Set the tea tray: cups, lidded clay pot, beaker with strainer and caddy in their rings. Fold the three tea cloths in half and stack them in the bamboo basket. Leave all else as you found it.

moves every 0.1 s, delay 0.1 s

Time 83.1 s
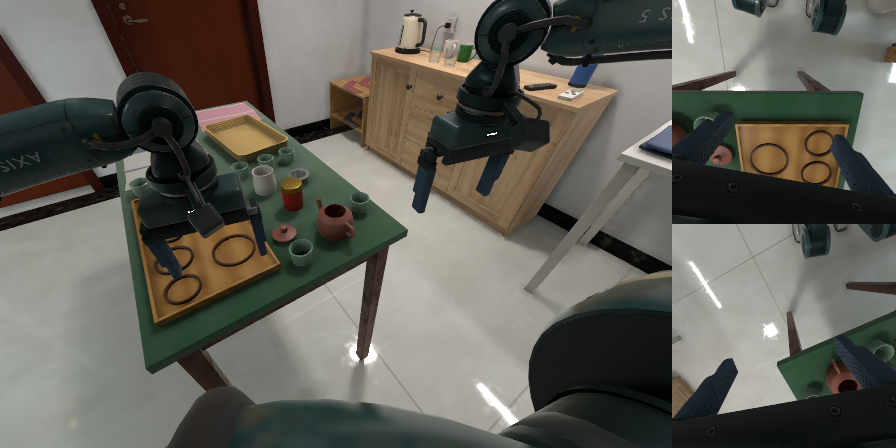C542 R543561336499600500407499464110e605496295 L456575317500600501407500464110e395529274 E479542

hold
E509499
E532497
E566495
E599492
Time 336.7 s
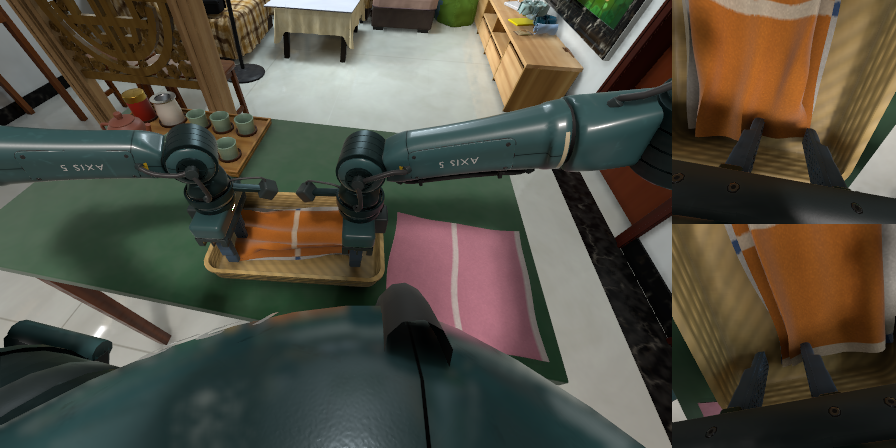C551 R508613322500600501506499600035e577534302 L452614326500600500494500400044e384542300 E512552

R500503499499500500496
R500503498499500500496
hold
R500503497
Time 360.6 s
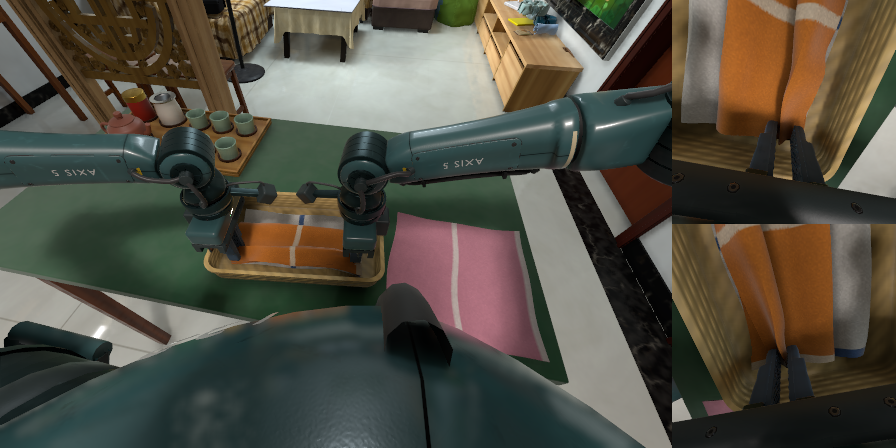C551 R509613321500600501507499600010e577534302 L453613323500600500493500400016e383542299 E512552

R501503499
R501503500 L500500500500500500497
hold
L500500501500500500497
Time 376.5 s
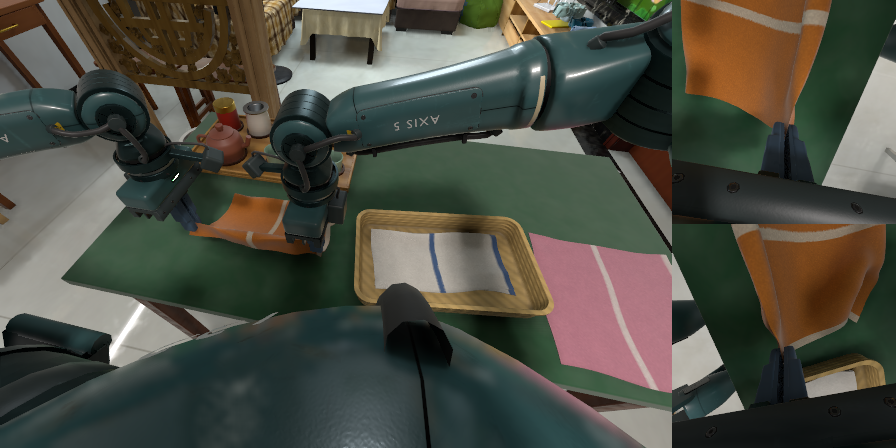C552 R494599314500600500520500598003e566525302 L439599325500600500480500402003e377540283 E512552

R497514485 L497513485
R497514485 L497514485
R497514485 L497514485
R497514485 L497514486
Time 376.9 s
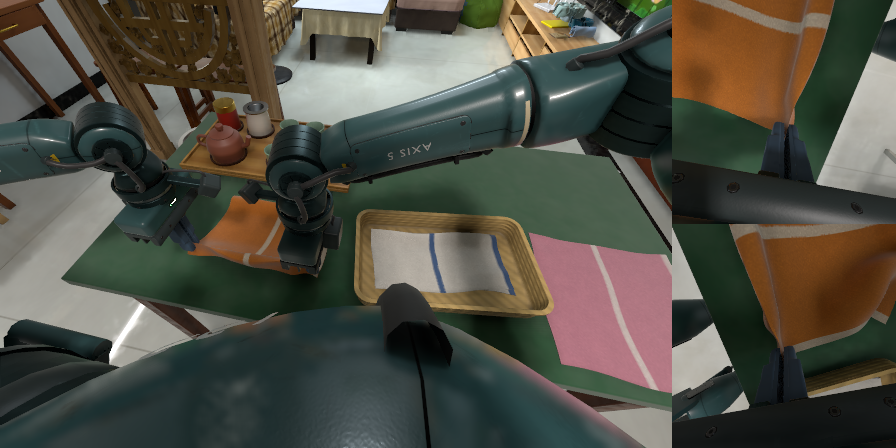C552 R493605308500600500520500598003e564527303 L438605319500600500480500402003e375541279 E512552

R497514485 L497513486
R497512487 L497512486
R498511489 L497510488
R498507492 L498508492
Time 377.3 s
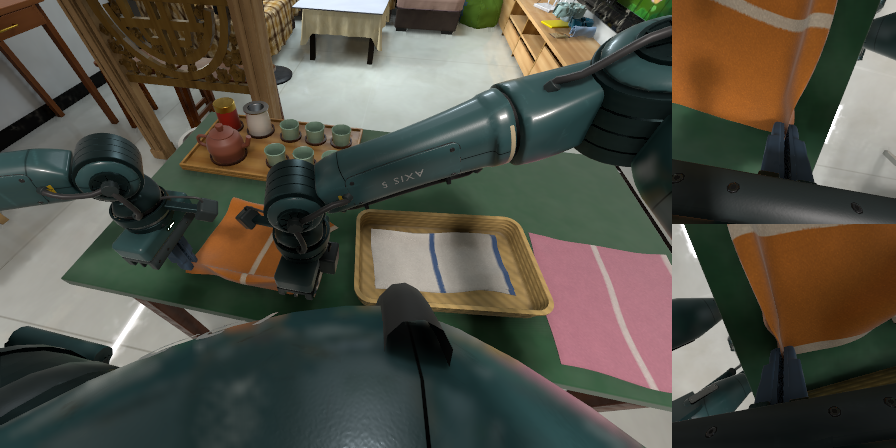C552 R492611302500600500520500598003e562530303 L437611313500600500480500402003e374542275 E512552

R499504495 L499505495
R500502498
R500501499
L500500500
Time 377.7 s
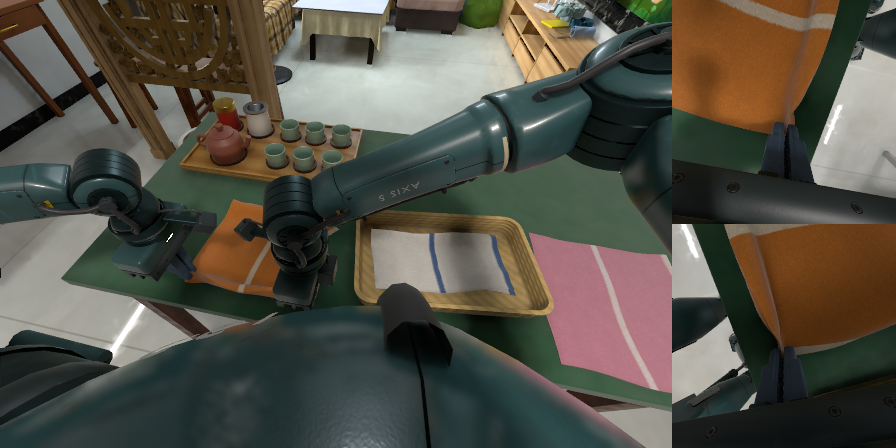C552 R491613299500600500520500598003e561531303 L436613310500600500480500402003e373542273 E512552

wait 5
L499500500
hold
hold
hold
R500498500 L501498500
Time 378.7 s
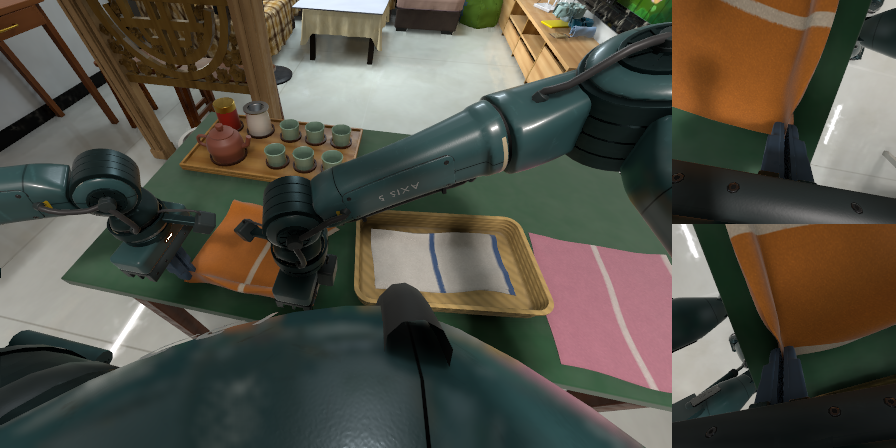C552 R491613299500600500520500598003e561531303 L436613310500600500480500402003e373542273 E512552

R501496499 L501496499
R502493498 L502492498
R502490497 L503489497
R502486497 L503486496
